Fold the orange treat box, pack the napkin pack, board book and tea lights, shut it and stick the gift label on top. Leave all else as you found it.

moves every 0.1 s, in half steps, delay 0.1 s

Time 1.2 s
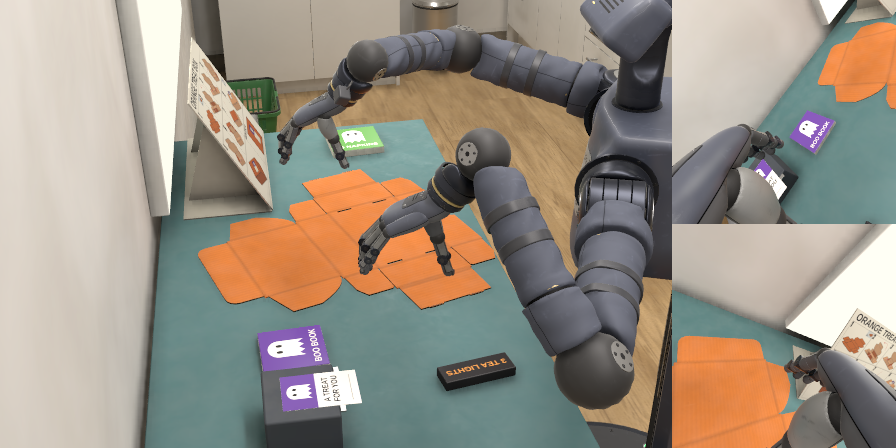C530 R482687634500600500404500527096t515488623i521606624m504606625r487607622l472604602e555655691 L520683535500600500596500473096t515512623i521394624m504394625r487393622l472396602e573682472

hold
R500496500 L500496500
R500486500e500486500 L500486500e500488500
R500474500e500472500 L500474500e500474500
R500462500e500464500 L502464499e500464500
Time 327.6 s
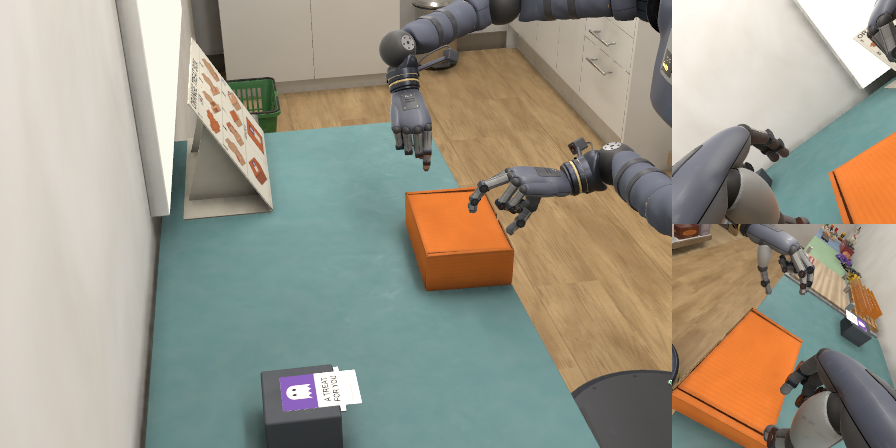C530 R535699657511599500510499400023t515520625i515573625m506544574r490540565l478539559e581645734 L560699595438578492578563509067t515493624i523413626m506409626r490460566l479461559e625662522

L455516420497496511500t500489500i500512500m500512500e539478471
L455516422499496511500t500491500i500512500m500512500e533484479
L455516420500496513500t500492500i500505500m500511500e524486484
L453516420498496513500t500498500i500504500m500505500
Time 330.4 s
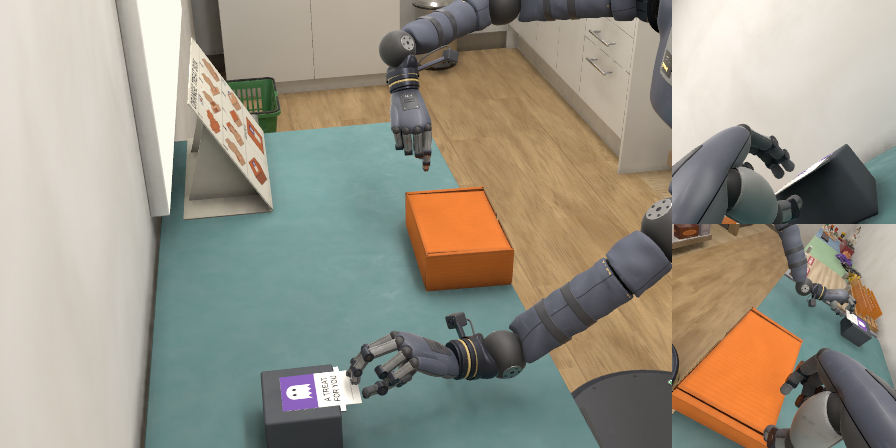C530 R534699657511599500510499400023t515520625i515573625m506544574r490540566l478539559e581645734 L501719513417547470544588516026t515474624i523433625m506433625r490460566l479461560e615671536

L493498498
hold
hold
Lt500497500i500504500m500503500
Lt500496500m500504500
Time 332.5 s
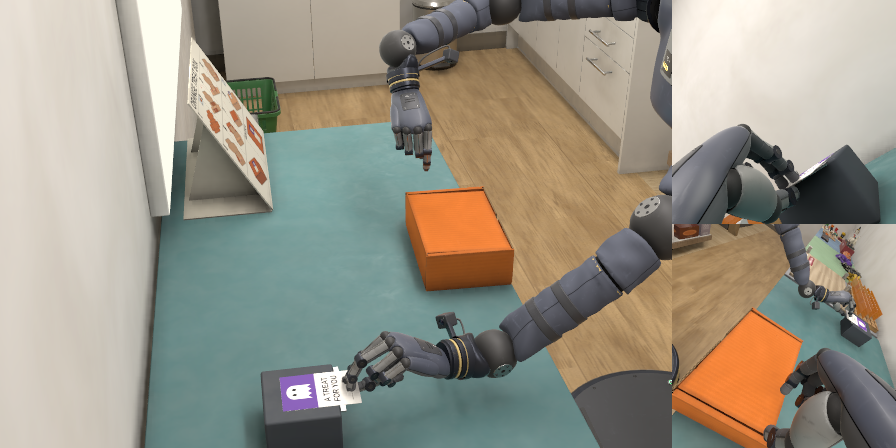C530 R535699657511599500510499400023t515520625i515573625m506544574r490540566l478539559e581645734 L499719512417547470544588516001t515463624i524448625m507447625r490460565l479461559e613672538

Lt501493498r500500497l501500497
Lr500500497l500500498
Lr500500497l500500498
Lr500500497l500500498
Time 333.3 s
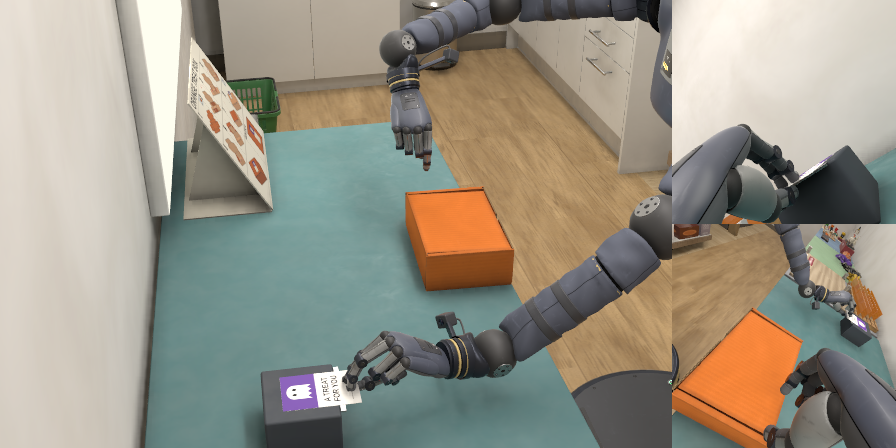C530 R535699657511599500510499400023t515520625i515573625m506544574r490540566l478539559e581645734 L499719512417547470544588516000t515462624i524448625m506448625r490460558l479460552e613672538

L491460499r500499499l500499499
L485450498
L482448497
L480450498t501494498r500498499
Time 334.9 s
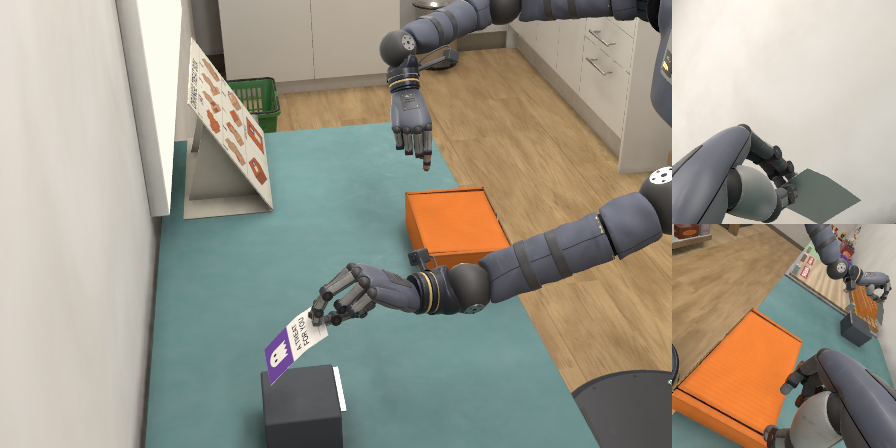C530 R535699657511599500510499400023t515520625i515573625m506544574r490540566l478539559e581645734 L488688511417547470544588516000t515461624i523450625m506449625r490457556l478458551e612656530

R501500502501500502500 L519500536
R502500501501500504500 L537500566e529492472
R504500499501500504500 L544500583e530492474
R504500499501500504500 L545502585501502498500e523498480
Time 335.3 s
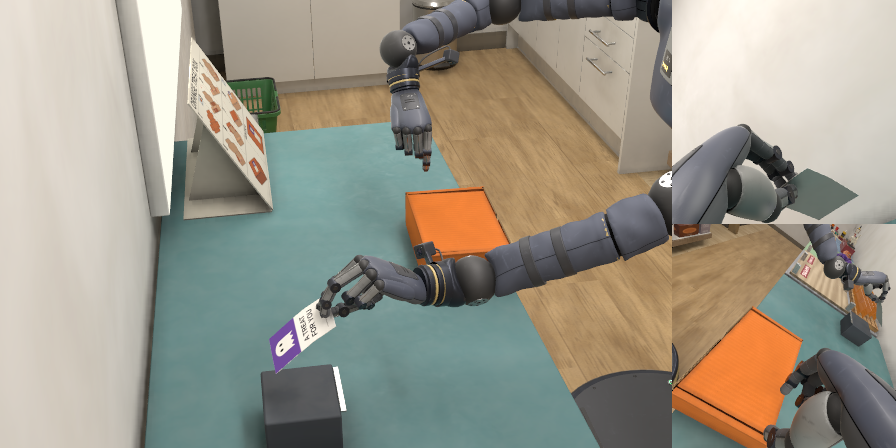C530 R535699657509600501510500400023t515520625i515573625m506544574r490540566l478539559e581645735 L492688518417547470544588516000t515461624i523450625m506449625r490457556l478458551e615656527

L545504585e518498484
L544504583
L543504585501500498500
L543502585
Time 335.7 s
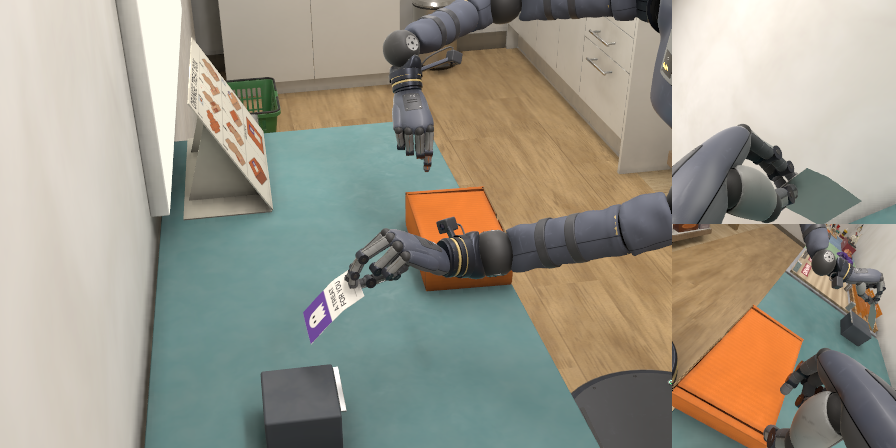C530 R535699657508600501510501400023t515520625i515573625m506544574r490540566l478539559e581645735 L502689537417548471545588516000t515461624i523450625m506449625r490457556l478458551e620656524

L545502585499502498500
L545504585499502498500e494508508
L542504583e489508512
L542502583502500499500e486514517
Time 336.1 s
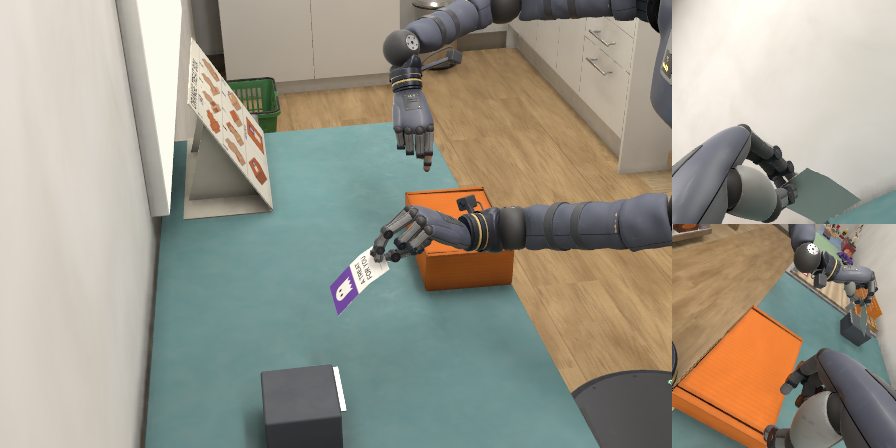C530 R535699657508600501510501400023t515520625i515573625m506544574r490540566l478539559e581645735 L512689556418550471547587516000t515461624i523450625m506449625r490457556l478458551e620658524

L542502583501500498500e485518519
L542502583e482518522
R500500500 L545504585501502498500e479520527
L545502585
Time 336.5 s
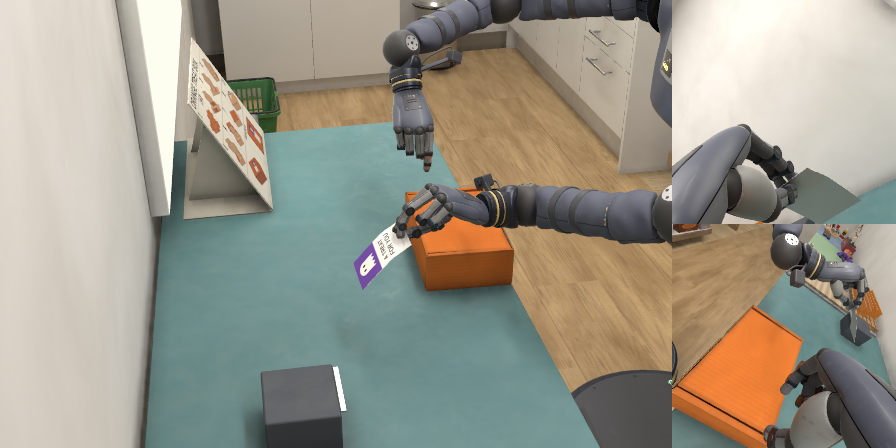C530 R535699657508600501510501400023t515520625i515573625m506544574r490540566l478539559e581645735 L521690574419551471548586517000t515461624i523450625m506449625r490457556l478458551e616661529

L542502583
L542504583499500498500
L544502583501500498500e473526548
L544502583e470524553
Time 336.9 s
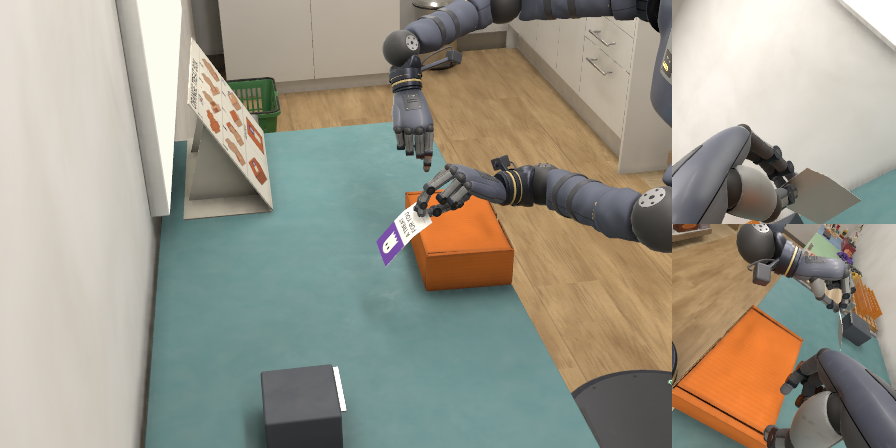C530 R535699657508600501510501400023t515520625i515573625m506544574r490540566l478539559e581645735 L531691593419552472549585517000t515461624i523450625m506449625r490457556l478458551e612668537

L542502583499502498500e473528556
L543504585e485542561
L545502585501500498500e503564566
L544502583e522578571
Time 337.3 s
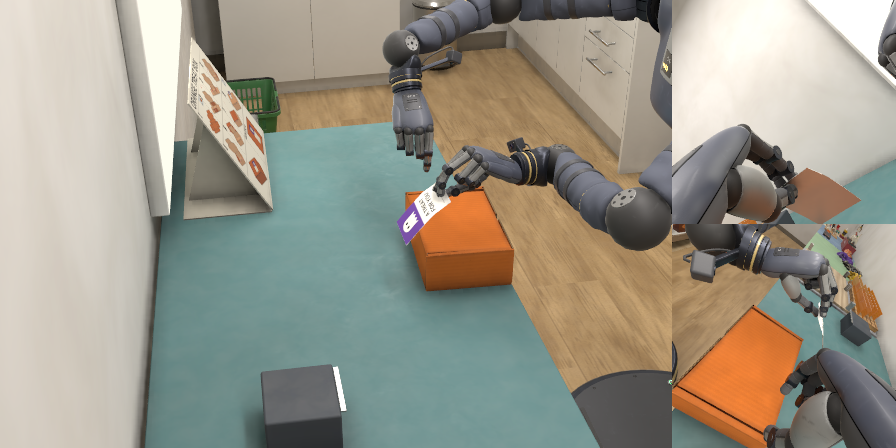C530 R535699657508600501510501400023t515520625i515573625m506544574r490540566l478539559e581645735 L541691611420553473551585517000t515461624i523450625m506449625r490457556l478458551e606675549

L544504583e532580576
L543502581500502500500e538574578
L539504572e541564573
L530508558e540552563
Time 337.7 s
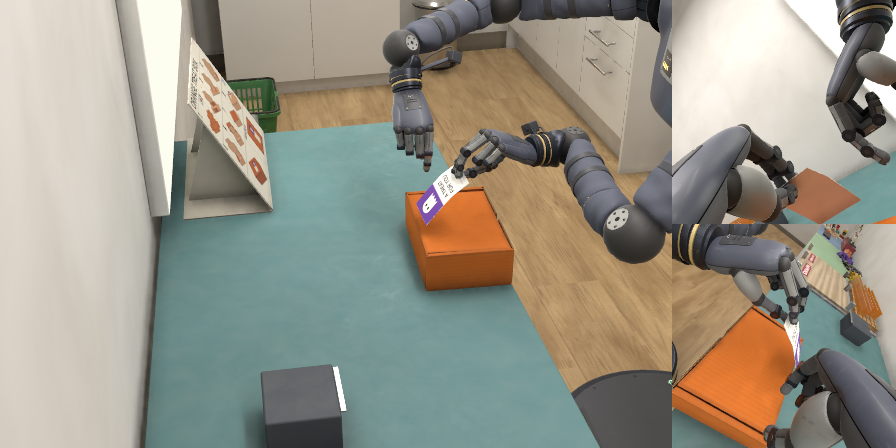C530 R535699657508600501510501400023t515520625i515573625m506544574r490540566l478539559e581645735 L551692629420555474552584518000t515461624i523450625m506449625r490457556l478458551e613692566

L518514532502500499500e534536538
L505518511e526520515
L500512500t499494498
hold
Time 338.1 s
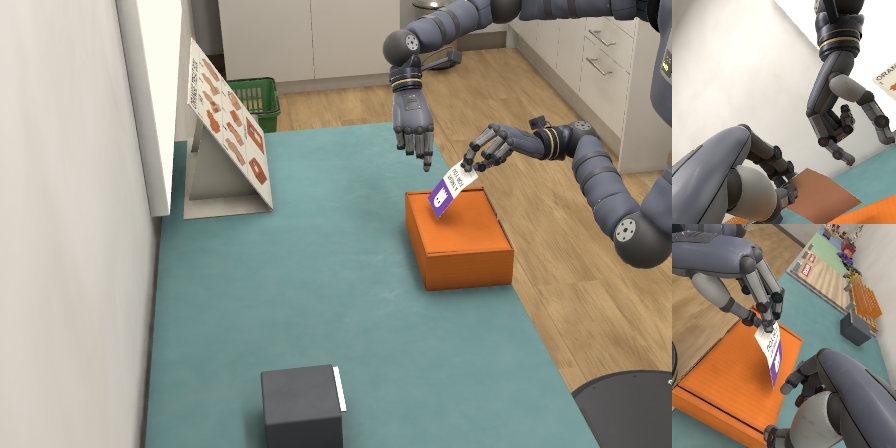C530 R535699657508600501510500400023t515520625i515573625m506544574r490540566l478539559e581645735 L555694638421555474552583518000t515461624i523450625m506449625r490457556l478458551e620700575

L500500500
hold
hold
hold
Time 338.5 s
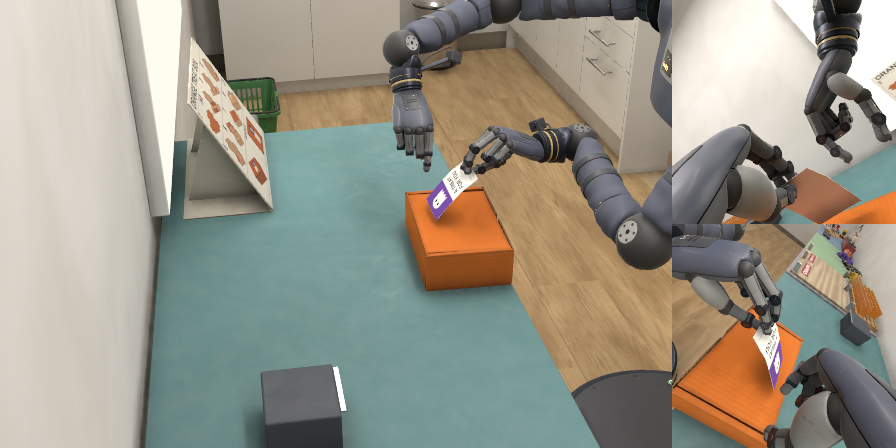C530 R535699657508600501510501400023t515520625i515573625m506544574r490540566l478539559e581645735 L555695638421555474552583518000t515461624i523450625m506449625r490457556l478458551e620700575

L494510500494510500500
L488518502487518500500
L490518501489514499500
L498516501
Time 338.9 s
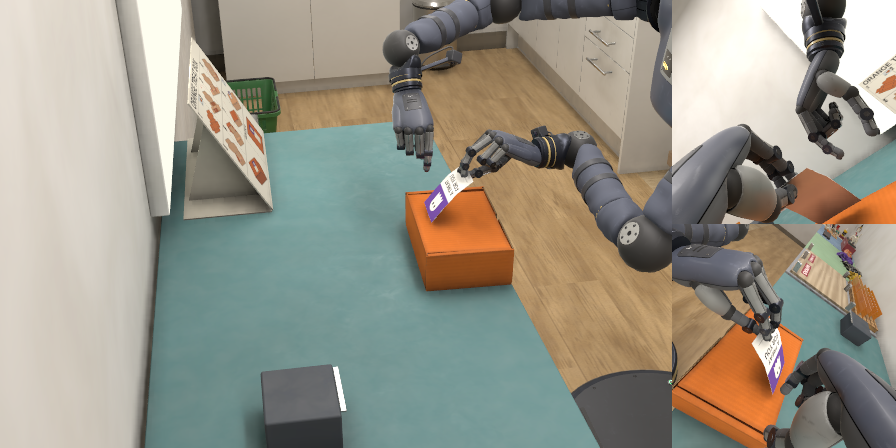C530 R535699657508600501510501400023t515520625i515573625m506544574r490540566l478539559e581645735 L553697638419554477553584509000t515461624i523450625m506449625r490457556l478458551e620699572

L517524501
L533534505
L533538505
L526538503
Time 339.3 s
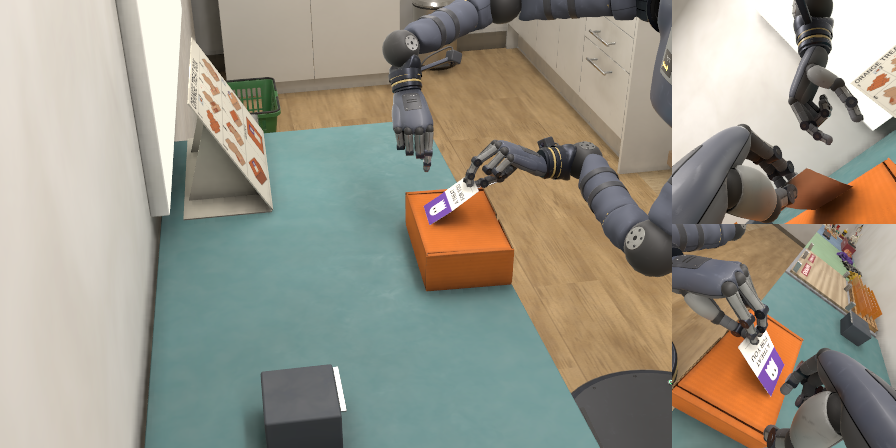C530 R535699657508600501510501400023t515520625i515573625m506544574r490540566l478539559e581645735 L557703639419554478554584508000t515461624i523450625m506449625r490457556l478458551e623701571

L515536500e511508501
L508534500e506504500
L502526499
L500520500
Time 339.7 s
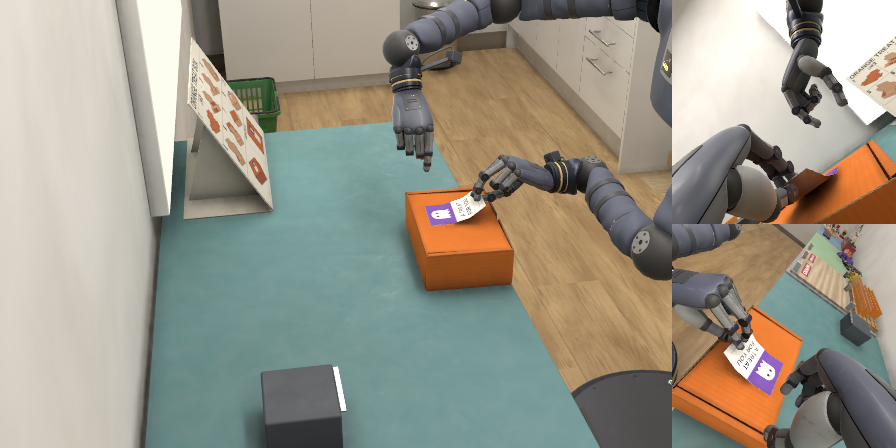C530 R535699657508600501510501400023t515520625i515573625m506544574r490540566l478539559e581645735 L560711639419554478554584508000t515461624i523450625m506449625r490457556l478458551e626703571

L498510501
hold
L500500500
hold
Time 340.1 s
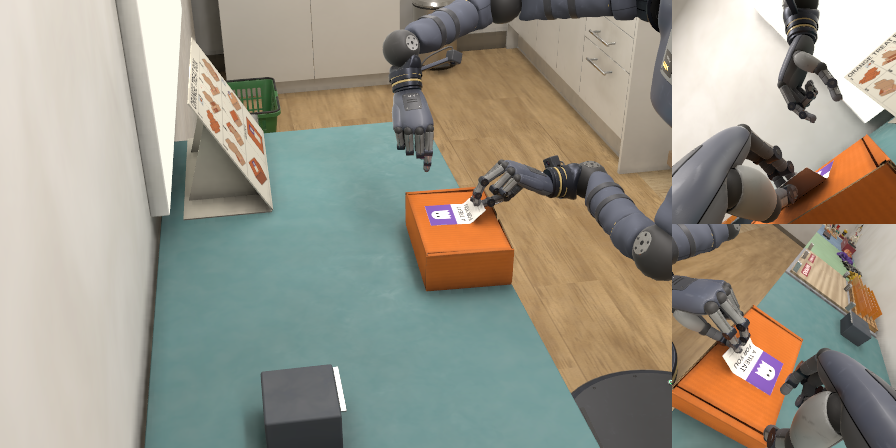C530 R535699657508600501510501400023t515520625i515573625m506544574r490540566l478539559e581645735 L560713639419554478554584508000t514461624i523450625m506449625r490457556l478458551e627703571

R501502496
R505518469
R511534440
R513540425e483514451
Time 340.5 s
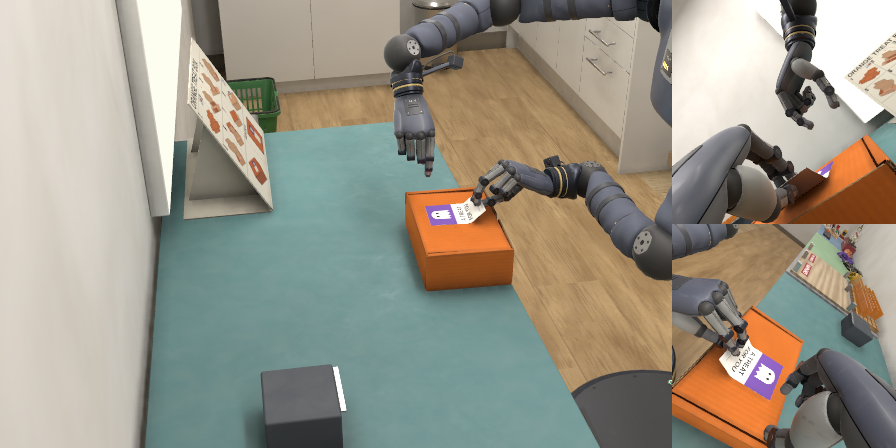C530 R536702652508600501510501400023t515520625i515573625m506544574r490540566l478539559e581645733 L560713639419554478554584508000t514461624i523450625m506449625r490457556l478458551e627703571

R511542426e484512448
R509546439
R507552456 Lt501496499i500502500m500503499
R504546478 L498498501t500499500i500501500m500501500
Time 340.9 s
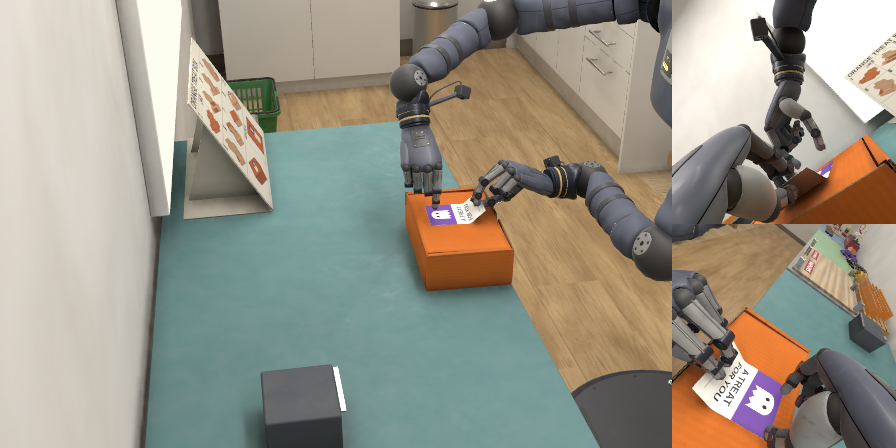C530 R538712638508600502510501400023t515520625i515573625m506544574r490540566l478539559e577649722 L560713639419554478554584508000t514461624i523450625m506449625r490457556l478458551e627703571

R502532493 Lt500501500i500499500m500499500
R500516500 L496498499t500502500i500497500m500498500
L496498499t499503500i500496500m500496500
L493500498t500503500i500495500m500495500
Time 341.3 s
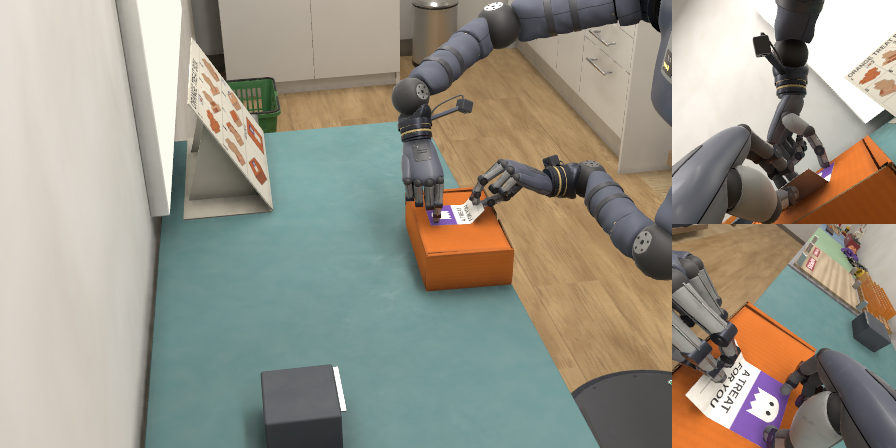C530 R538716636507600501509501400024t515520625i515573625m506544574r490540566l478539559e577653719 L560713639419554478553584508001t515464624i524448625m506448625r490457556l478458551e626703571

L489502499t500509500i500489500m500489500r500502504l500500503
Lt500511500i500490500r500501503l500501503
Rt500502500i500500501 L493504498t500513500r500502506l501502506
L499504498t501512501r500501504l500501503
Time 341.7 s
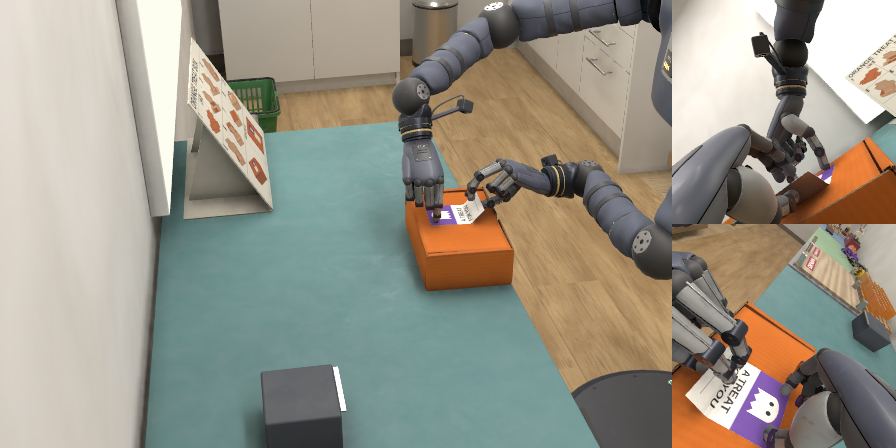C530 R538716636507600501509501400024t515520625i515573625m506544574r490540566l478539559e577653719 L559712639419554478553584508017t514469623i524437625m506437625r490458559l478459554e626703571

L504504499m500499500r500500504l500500503
Rt500502499 L510502499t501505501i500499500r500500502l500500502
Rt500503499i500501500 L517502501t501504501r500500502
L522502504t500503501r500500502
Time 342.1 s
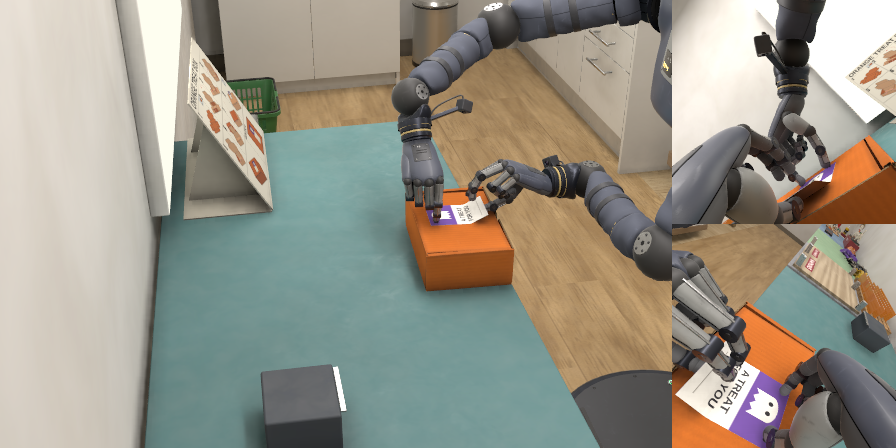C530 R538716635508600501509500400023t515520624i515572626m506544574r490540566l478539559e577653719 L560713638419553478553584508025t516476624i524436625m506435625r490459564l478460558e627703571

L526502504r500500502l500500501
Ri499503500 L529500506r500501501
L529500506t498504500e507502502
L521500506l501501501e502500501
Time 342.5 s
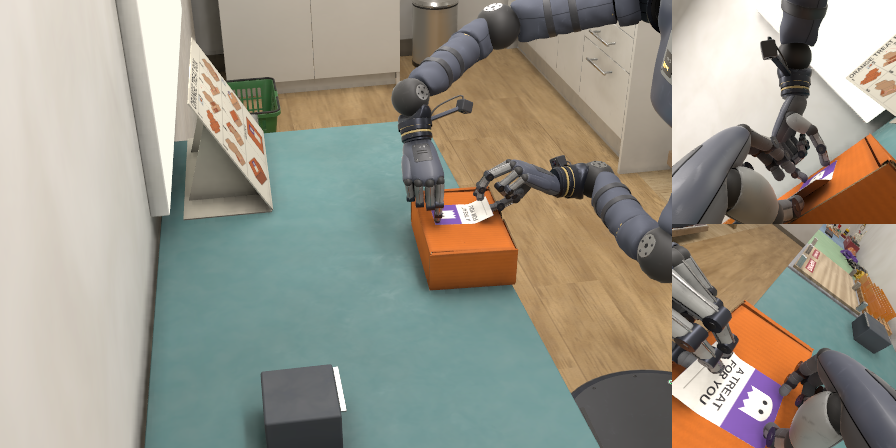C530 R538716635508600500510500400020t516522624i516571625m506544574r490540566l478539559e577653719 L564713639418553477553584508024t517475625i524435625m506435625r490460566l478460559e629704571

Rt498499501i499504501 L512500505t498503500
Rt498499501i498504501
Rt498498501
Lt499501500
